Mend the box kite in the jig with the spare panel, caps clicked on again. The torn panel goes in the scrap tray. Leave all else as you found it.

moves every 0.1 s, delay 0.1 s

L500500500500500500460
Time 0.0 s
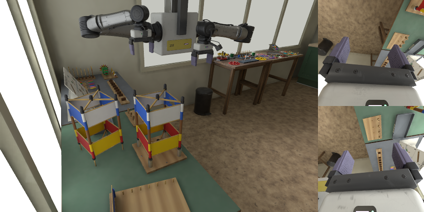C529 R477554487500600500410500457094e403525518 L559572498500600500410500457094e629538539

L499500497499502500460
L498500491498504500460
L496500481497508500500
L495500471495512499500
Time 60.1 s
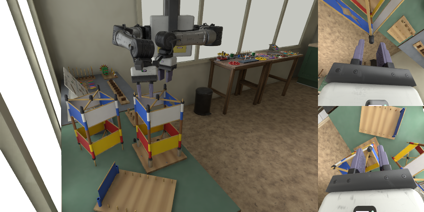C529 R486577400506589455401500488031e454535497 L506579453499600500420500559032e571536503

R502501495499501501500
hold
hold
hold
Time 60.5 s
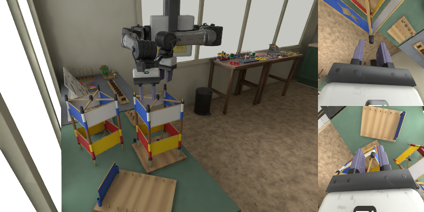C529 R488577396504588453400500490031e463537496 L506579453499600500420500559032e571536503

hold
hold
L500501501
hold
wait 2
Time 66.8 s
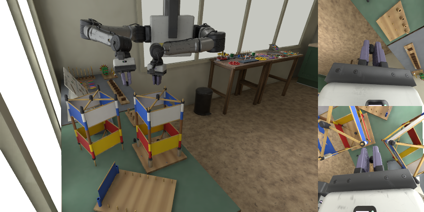C529 R461578442514588455405499469012e402528521 L496600489500600501408500540013e576543502

R481531539501491500500e471516529 L499553504500495500500
R485542530500491500500e479518522 L500554502500494500500
R490551520500491500500e488519513 L500554500500494500500
R494554513500492499500 L501553499500495500500e494530506
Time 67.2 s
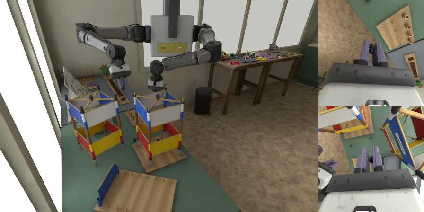C529 R454591457519588457409499458012e389534534 L495620490500600501406500534013e574556504

R497556507500493500500 L501553500499495500500e492528507
R499555503500494500500 L500552500499495501500
R500557502500494500500 L500554500500494501500
R500556501500494500500 L500552500500494500500
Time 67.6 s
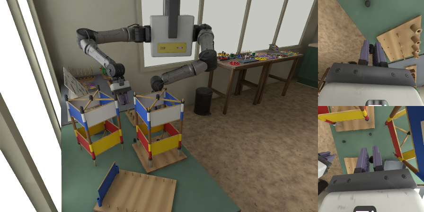C529 R453617460525588460415500448012e389542533 L496646490500600501403500525013e571569507

R500556500500494500500 L500546501500495500500
R500555500500494500500 L500537500499496500500
R500555501500493500500e515524487 L501526499e492513507
R500556501500493500500e518524486 L500517500e492507504
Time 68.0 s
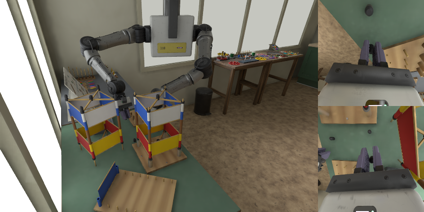C529 R453638461528588462419500441012e393554529 L496663490500600501402500519013e566582512

R500550500500495500500 L500511500
R500543500500496501500 L500509500
R500531500500497501500 L500506501
R500520500500498500500
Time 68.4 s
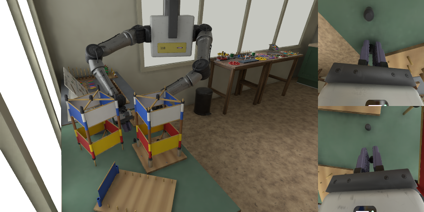C529 R453660461531588465425500434012e401564524 L496669490500600500402500518013e564585514

R499512500
R499509500500500500519 L500500499500500500519
R500506500
hold
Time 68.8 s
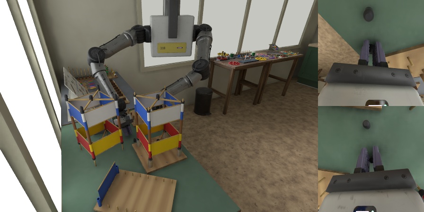C529 R453667461531588465426500433013e403568523 L496670490500600500402500518013e564585514

L500500500
hold
hold
hold
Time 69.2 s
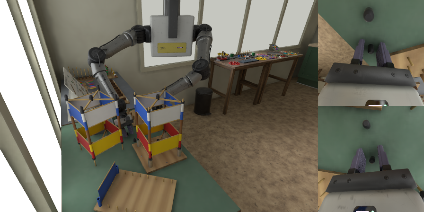C529 R453668461531588466426500433031e404568522 L496670490500600500402500518032e564585514

hold
R500493500 L500493500
R500485500 L500484500
R500471500500497501500e491479501 L500470499499501501500
R500460500500493502500 L500459499498502501500
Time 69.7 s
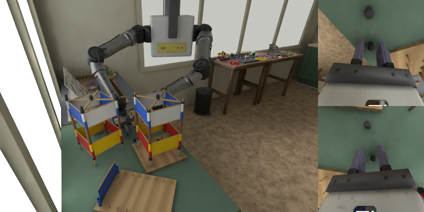C529 R453665461531589466426500433031e402567523 L496667490500600500402500518032e565584513

R500452500501490504500 L499450498497503501500e513467485
R499449501502487505500 L499447498496504502500
R500447501502485505500 L499446499496504502500
R501447501502485505500 L500446499496504502500
